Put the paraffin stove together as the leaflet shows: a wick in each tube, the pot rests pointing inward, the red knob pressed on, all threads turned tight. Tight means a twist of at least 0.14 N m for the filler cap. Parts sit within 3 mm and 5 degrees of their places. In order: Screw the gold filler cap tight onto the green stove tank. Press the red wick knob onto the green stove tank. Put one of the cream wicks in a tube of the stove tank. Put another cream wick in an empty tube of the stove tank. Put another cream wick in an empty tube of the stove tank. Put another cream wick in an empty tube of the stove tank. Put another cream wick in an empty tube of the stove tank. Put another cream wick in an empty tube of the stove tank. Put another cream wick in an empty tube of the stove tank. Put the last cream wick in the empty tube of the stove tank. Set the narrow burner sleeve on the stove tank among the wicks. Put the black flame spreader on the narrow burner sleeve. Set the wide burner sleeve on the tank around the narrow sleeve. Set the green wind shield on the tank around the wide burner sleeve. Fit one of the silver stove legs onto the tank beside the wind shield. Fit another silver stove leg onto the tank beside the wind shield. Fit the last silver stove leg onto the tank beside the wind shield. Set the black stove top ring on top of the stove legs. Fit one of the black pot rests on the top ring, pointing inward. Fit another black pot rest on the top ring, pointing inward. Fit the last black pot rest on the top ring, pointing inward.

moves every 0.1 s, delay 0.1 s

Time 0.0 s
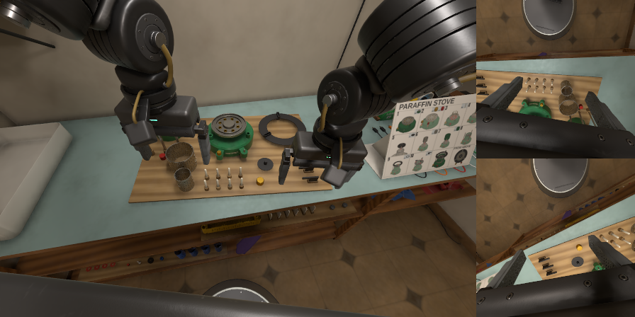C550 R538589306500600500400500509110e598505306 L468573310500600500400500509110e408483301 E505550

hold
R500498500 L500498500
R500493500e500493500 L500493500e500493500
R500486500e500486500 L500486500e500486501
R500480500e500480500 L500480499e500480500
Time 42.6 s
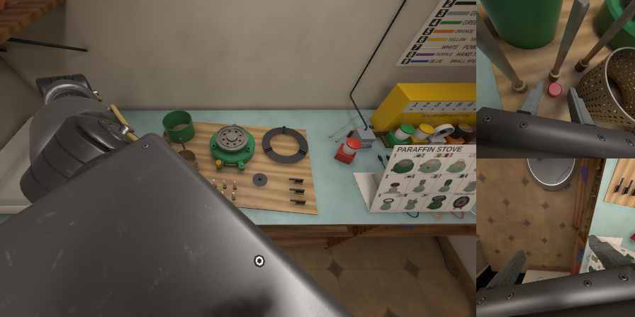C556 R605587244500600500469500595110e632502191 L415687379543573553578499438042e394576348 E543556

L502508503e501507498
L501504501500500501460
L500501500500500501460
L500500500501499500460
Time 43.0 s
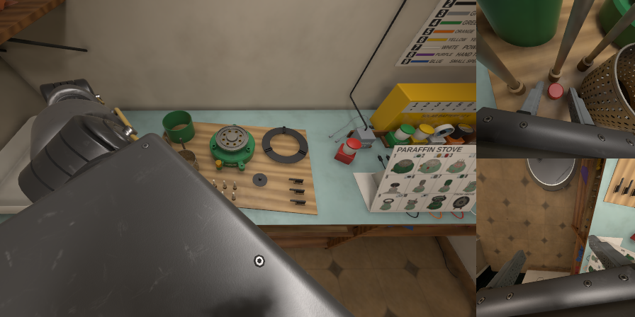C556 R605587244500600500469500595110e632502191 L416690380543573553578500437037e394578347 E543556

L500500500500499500471
L500500500500500500500
L500500500
L500499499
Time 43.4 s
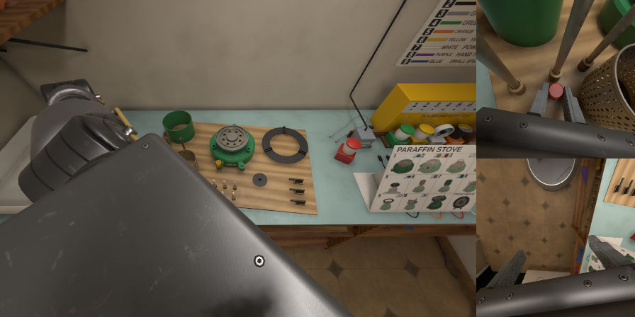C556 R605587244500600500469500595110e632502191 L416690380542573554578500438025e394579347 E543556

L498490497
L495478494
L492464490
L491454487
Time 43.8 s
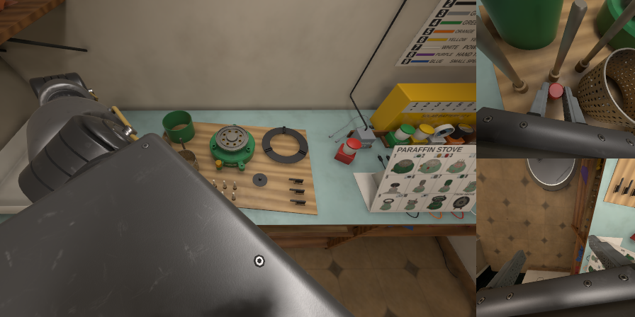C556 R605587244500600500469500595110e632502191 L415684378542573554579500438025e392574347 E543556

L495453487
L502457488
L516467489
L530479491
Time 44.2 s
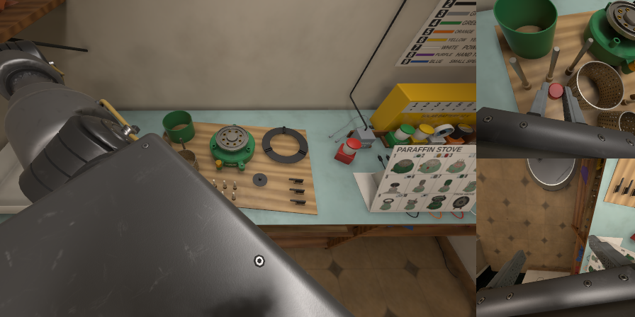C556 R605587244500600500469500595110e632502191 L414665373542573554579501438025e385555344 E543556

L544490493
L554497493
L559500493
L561500493
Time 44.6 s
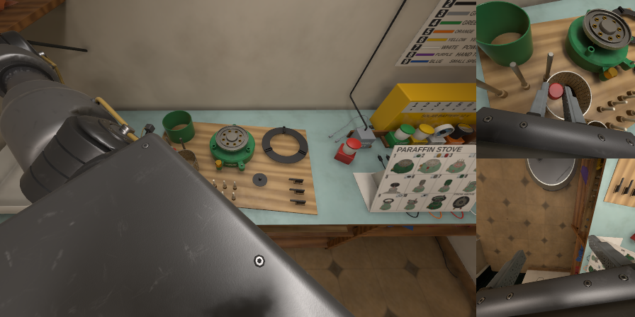C556 R605587244500600500469500595110e632502191 L434662369542573554578500438025e384552343 E543556

L560499493
L560499493
L560499493
L560500493
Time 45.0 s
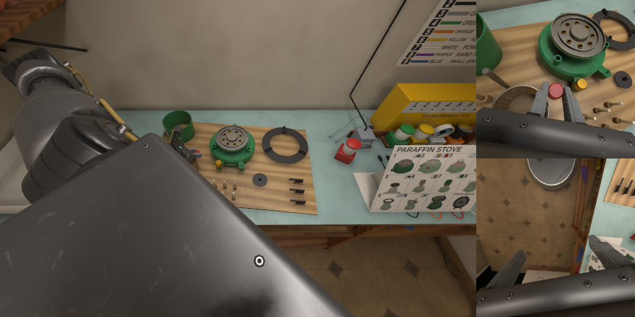C556 R605587244500600500469500595110e632502191 L462661366542573554578500438025e392566349 E543556

L561500493
L560500493
L557500493
L554503494
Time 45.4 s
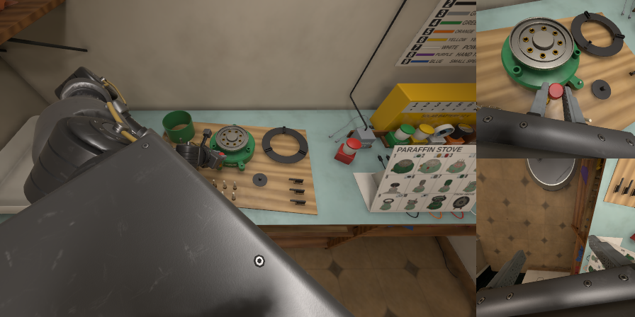C556 R605587244500600500469500595110e632502191 L485662364542573554578500438025e401577353 E543556

L545511497
L533520500
L519524502
L509523502e515512501
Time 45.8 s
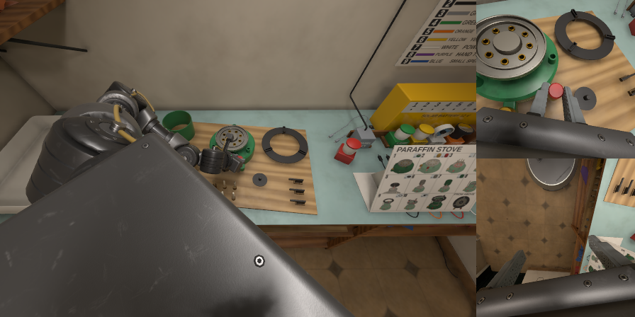C556 R605587244500600500469500595110e632502191 L502667363542573554578500438025e416589357 E543556

L502514502
hold
hold
L500500499
hold
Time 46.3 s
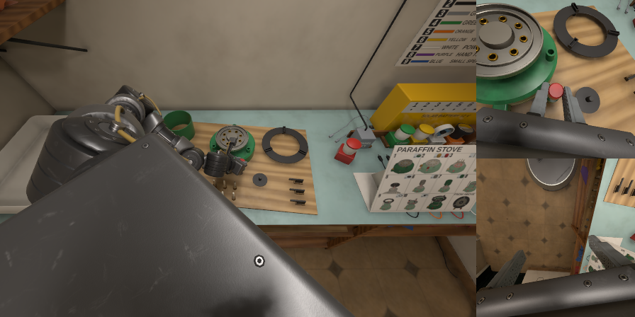C556 R605587244500600500469500595110e632502191 L504672364542573554578500438025e420593357 E543556

hold
L500502501
L500504501
L500505500
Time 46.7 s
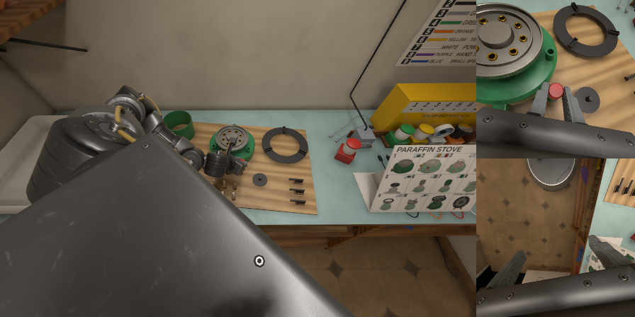C556 R605587244500600500469500595110e632502191 L504673364542573554578500438025e420593357 E543556

L500506500
L500506500
L500505500
L500506500
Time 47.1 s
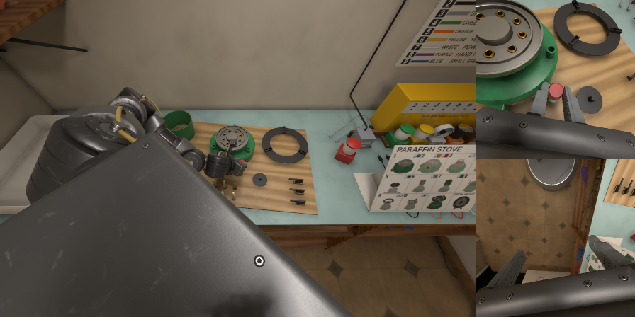C556 R605587244500600500469500595110e632502191 L504675364542573554578500438025e420594357 E543556

L500506500
L500504500
L500502500
hold
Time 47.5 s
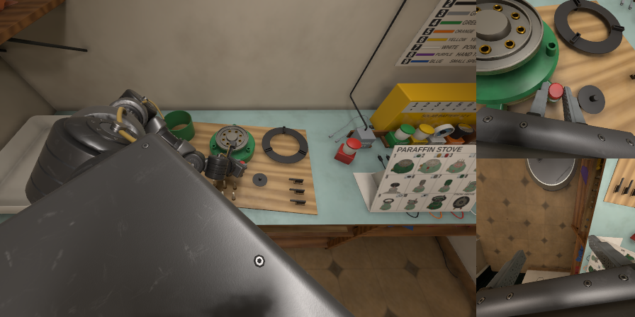C556 R605587244500600500469500595110e632502191 L504677364542573554578500438025e421595356 E543556

hold
hold
L500504500
L500506500
L500507501
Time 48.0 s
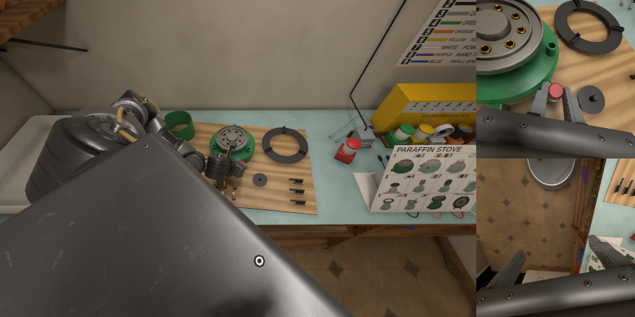C556 R605587244500600500469500595110e632502191 L504677364543573554578500438025e421596357 E543556

L500508501
L500509501
L500507501
L500505501
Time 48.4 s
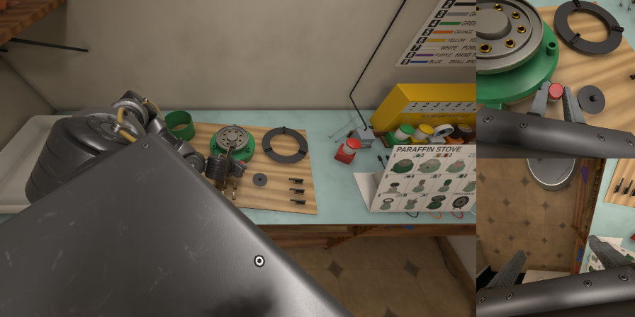C556 R605587244500600500469500595110e632502192 L504678365543572554578500438025e422596357 E543556

L500502500
L500500500
L500499500
hold
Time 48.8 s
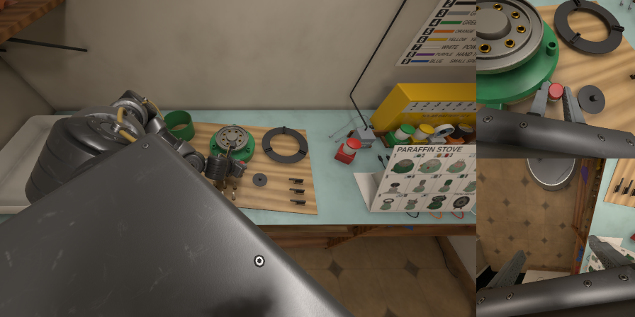C556 R605587244500600500469500595110e632502191 L504677364543573554578500438025e421596356 E543556

L500498500
hold
hold
L500500500
hold
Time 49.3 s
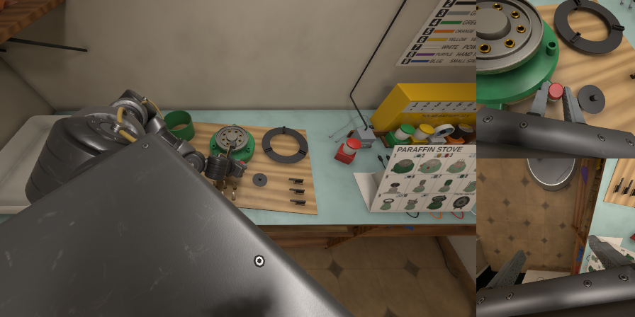C556 R605587244500600500469500595110e632502191 L504678364543573553578500438025e421595356 E543556

hold
hold
L500500500500500500513
hold
hold
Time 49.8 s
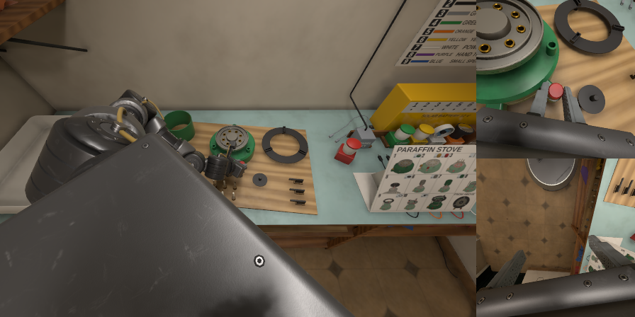C556 R605587244500600500469500595110e632502191 L504678364543573553578500438025e421595356 E543556

hold
L500496500
L499486500
L498478498499500501500
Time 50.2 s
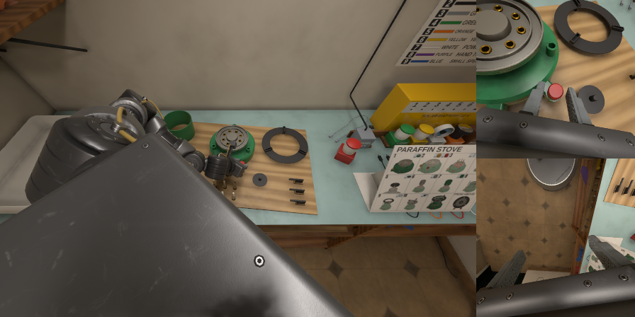C556 R605587244500600500469500595110e632502191 L503676364542573554578500438038e421595356 E543556

L497478494496500502500
L494485491493499504494
L491493488490499506500e505474514
L489498487488499508500
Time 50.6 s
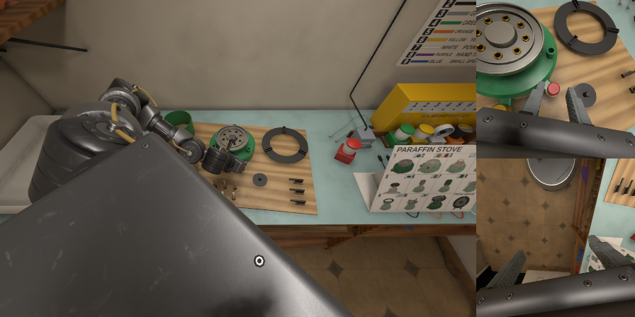C556 R605587244500600500469500595110e632502191 L502668360538580547579498438037e419585361 E543556

L486500487488498509500
L484502486487498510495
L479502479482498513500e530484515
L473501473477497517496
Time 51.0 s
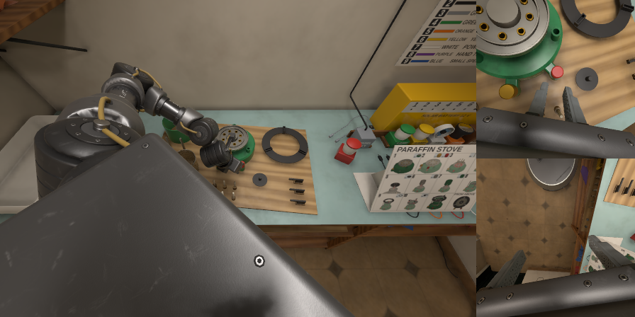C556 R605587244500600500469500595110e632502191 L496668355529590534580497440027e423580364 E543556

L471504473477496519500
L474509475479496519500
L481515481485497514500
L490518490491498508500
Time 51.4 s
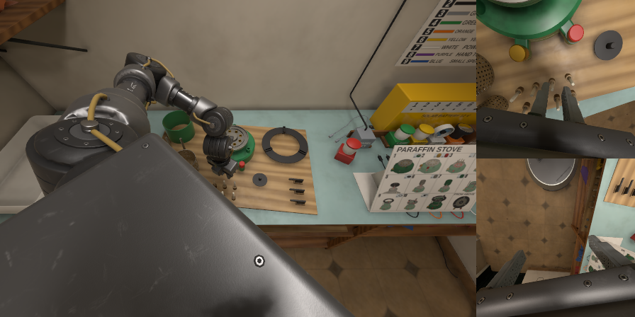C556 R605587244500600500469500595110e632502191 L485672344503600504584499445023e434576369 E543556

L495514495
hold
L500501499
hold
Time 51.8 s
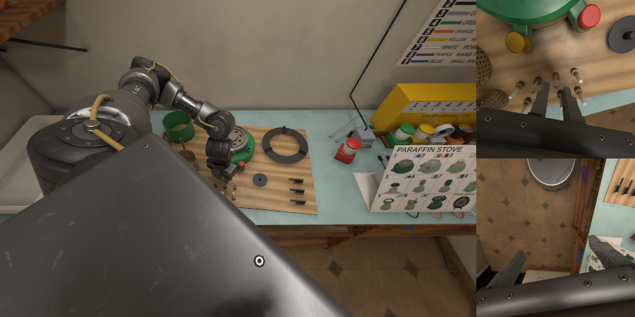C556 R605587244500600500469500595110e632502191 L484675342500600500584500446023e436578369 E543556

hold
hold
L499506500
L499511499
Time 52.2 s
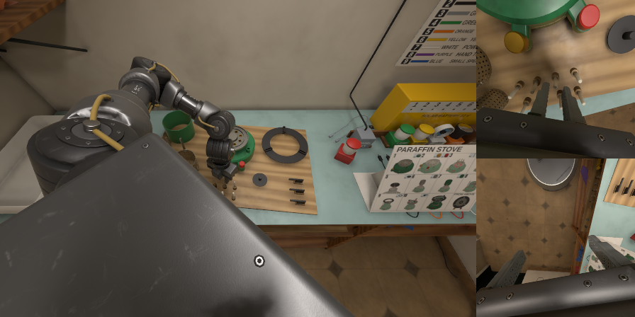C556 R605587244500600500469500595110e632502191 L484676342500600500584500446023e436579369 E543556

L499513499
L500513499
L501509500
L501505500500500500477
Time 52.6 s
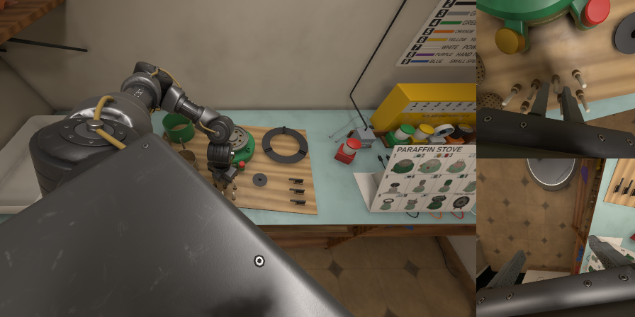C556 R605587244500600500469500595110e632502191 L484681342500600500584500446023e436581368 E543556

hold
hold
hold
L499498500
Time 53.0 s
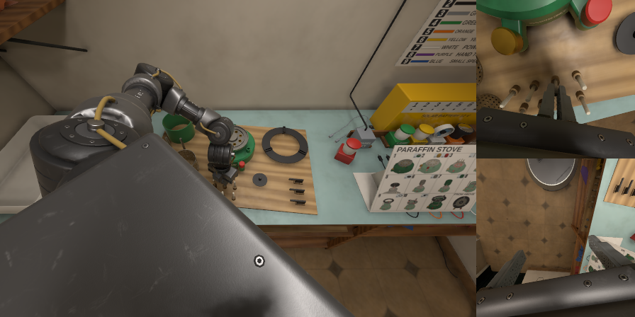C556 R605587244500600500469500595110e632502191 L484682342500600500584500446007e436582368 E543556

L499489500
L500478501
L501465504e499478507
L502458509e498472508
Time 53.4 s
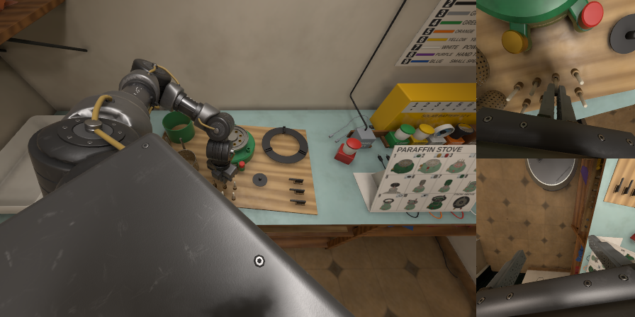C556 R605587244500600500469500595110e632502191 L484675342500600500584500446006e435579368 E543556

L504459521
L507465534
L509475545
L512482553
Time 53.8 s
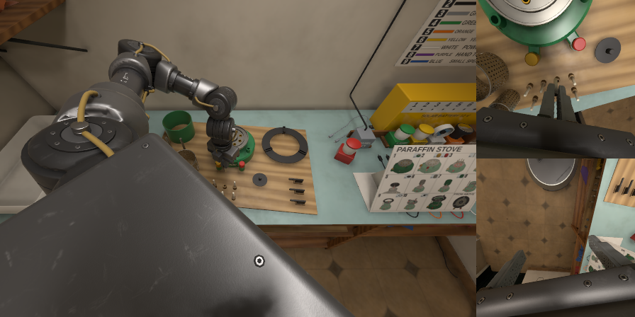C556 R605587244500600500469500595110e632502191 L486659353500600500584500446006e433568371 E543556

L512486557
L512487557
L512487557
L512487555e519490505
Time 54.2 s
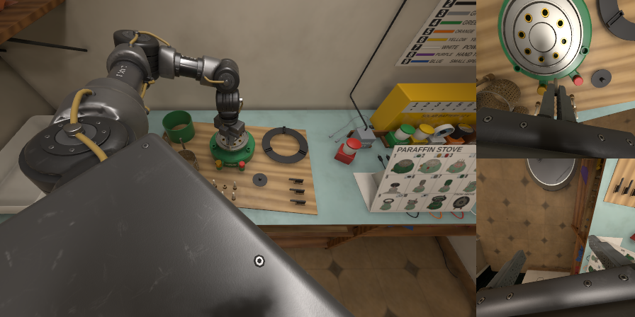C556 R605587244500600500469500595110e632502191 L492652380500600499584500446006e436562372 E543556

L511488553e524485506
L510490549e524484504
L508498539
L506507528
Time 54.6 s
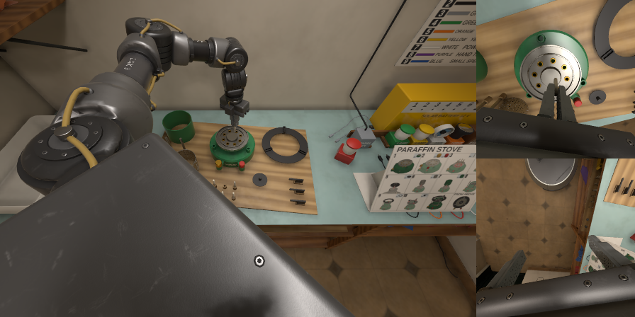C556 R605587244500600500469500595110e632502191 L495649399500600499584499446006e444557374 E543556

L503517515
L501520506
L499514502
L500505500
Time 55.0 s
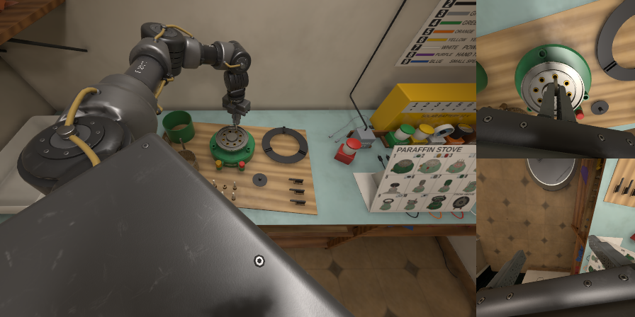C556 R605588244500600500469500595110e632502191 L496655405500600500584500446006e450560374 E543556

hold
L500500499
hold
L499502500
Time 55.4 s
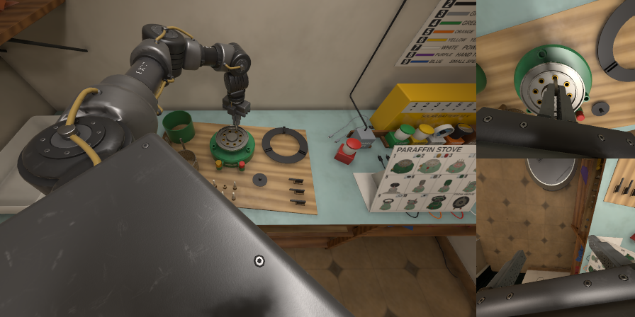C556 R605588244500600500469500595110e632502191 L497656405500600500584500446006e451561375 E543556

L498504500
L498505499
L499506499
L500506500
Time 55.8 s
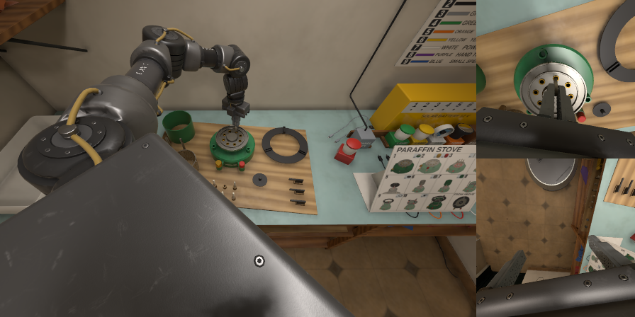C556 R605587244500600500469500595110e632502191 L496658404500600500584500446006e451562374 E543556

L501506500
L500506500
L500505500
L500505500
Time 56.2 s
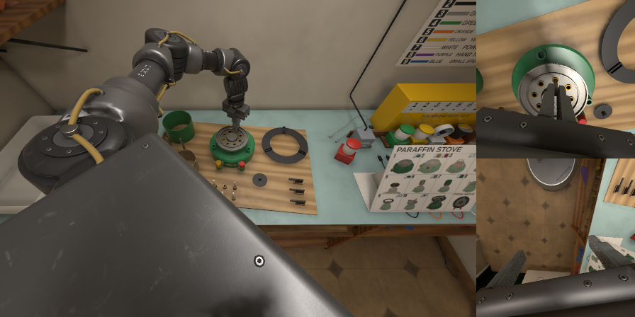C556 R605588244500600500469500595110e632502191 L496660405500600500584500446006e451563374 E543556

L500506499
L500506499
L500506500
L500505500
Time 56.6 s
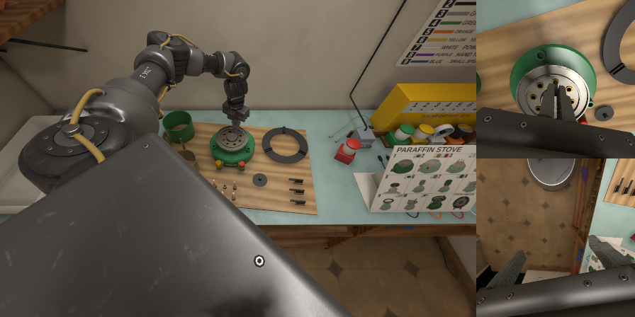C556 R605588244500600500469500595110e632502191 L496663404500600500584500446006e452565374 E543556

L500505500
L500506500
L500506500
L500506500
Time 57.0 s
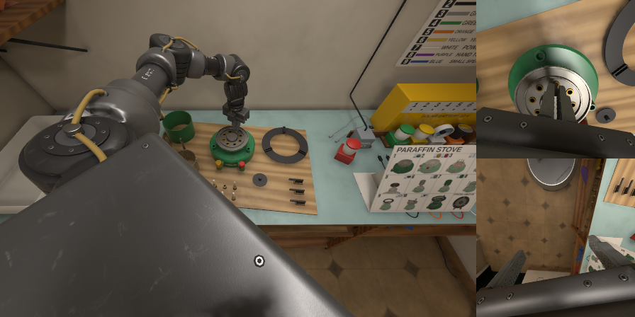C556 R605588244500600500469500595110e632502191 L496665405500600500584500446006e453566374 E543556

L500505500
L500504500
hold
hold
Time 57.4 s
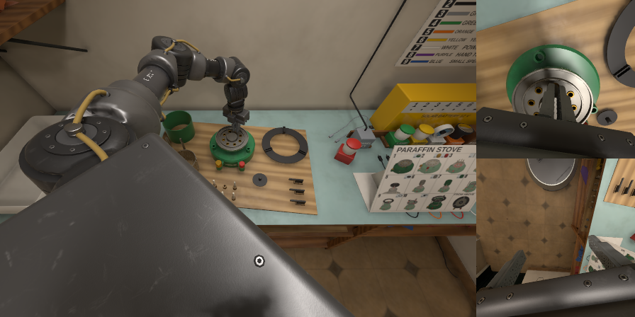C556 R605588244500600500469500595110e632502191 L496667405500600500584500446006e453567374 E543556

hold
L500501500500500500516
hold
hold
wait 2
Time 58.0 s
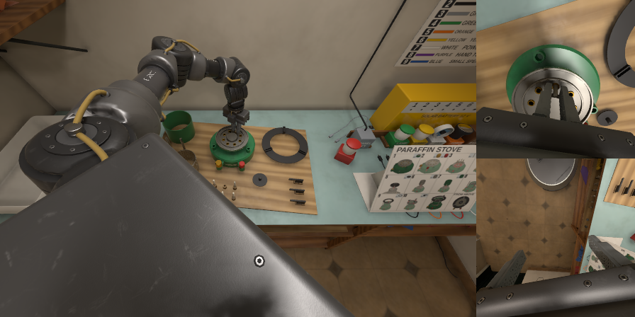C556 R605588244500600500469500595110e632502191 L496667405500600500584500446022e453568374 E543556

hold
L500497499
L500488499
L500481499
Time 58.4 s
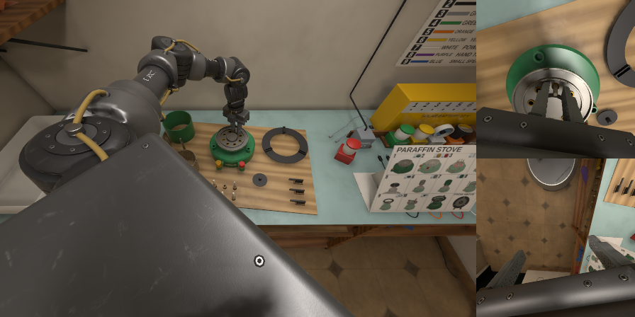C556 R605588244500600500469500595110e632502191 L496666404500600500584500446022e453567374 E543556

L499481497
L499485490500499500500
L500493480500498500500
L500501468500498500500
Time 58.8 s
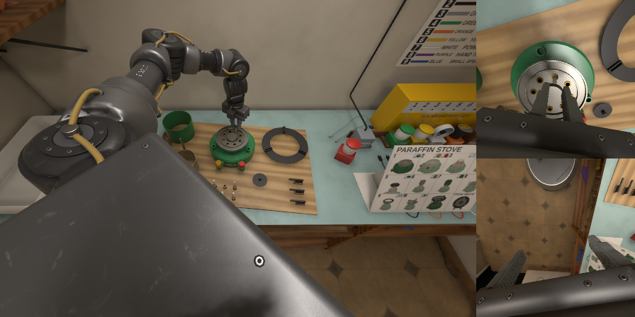C556 R605588244500600500469500595110e632502191 L496659402500600500585500447022e450563374 E543556

L499506457499497500500
L499507449499496500500e486504498
L499508445500495500500e489505498
L499509443500495500500e493507498
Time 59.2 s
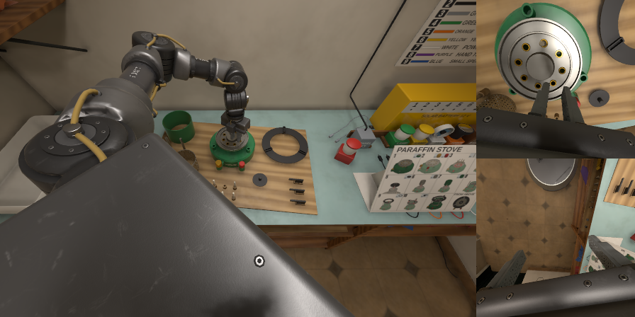C556 R605587244500600500469500595110e632502191 L496661383500600500587500451022e443564373 E543556

L498509444499496500500
L499508444499496500500
L499508445499496500500
L499509448499496500500
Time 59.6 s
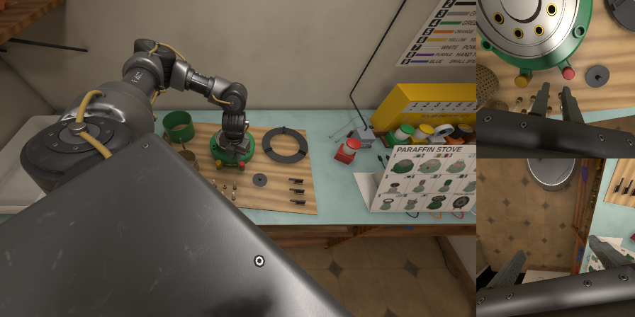C556 R605587244500600500469500595110e632502191 L495665359500600501590500457022e442568372 E543556

L499513457499497500500
L499517468500498500500
L500520481500498500500
L500520491
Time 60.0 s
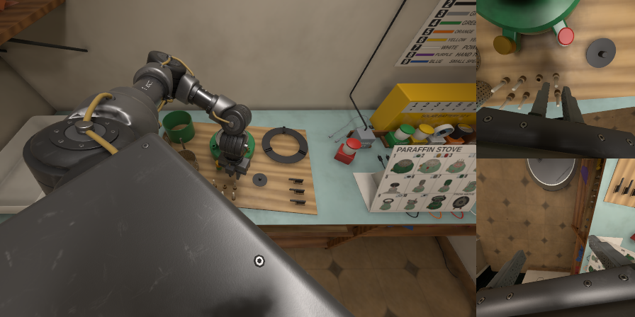C556 R605587244500600500469500595110e632502191 L495672342500600500592500461022e448577371 E543556

L499512498
L499504500
hold
hold
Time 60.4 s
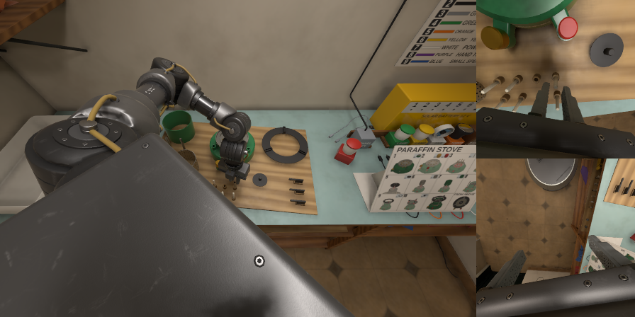C556 R605587244500600500469500595110e632502191 L495675341500600500592500461022e448580370 E543556

hold
L500501500
L500505499
L499511499
L499514499
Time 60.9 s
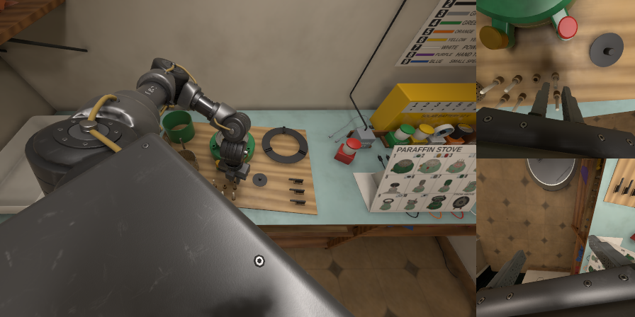C556 R605587244500600500469500595110e632502191 L495677341500600500592500461022e448581370 E543556

L500512500
L501508500
L500505500500500500478
hold
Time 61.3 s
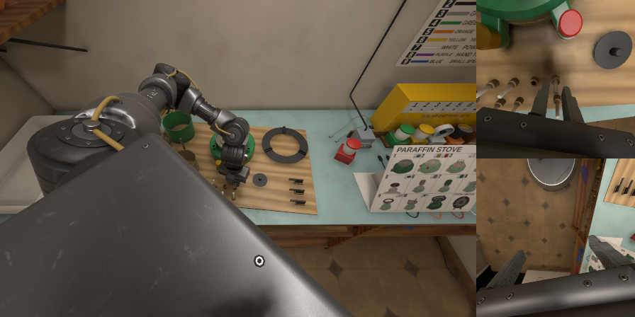C556 R605587244500600500469500595110e632502191 L495682341500600500592500461022e448583369 E543556

hold
hold
hold
hold
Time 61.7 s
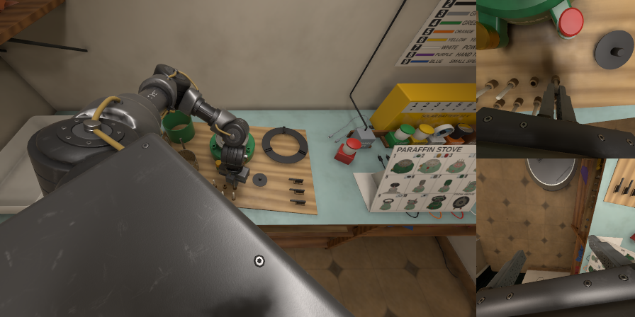C556 R605587244500600500469500595110e632502191 L495682341500600500592500461007e448583369 E543556

L500498500
L500489500e502491504
L500478501
L500465504
L499457510500499500500
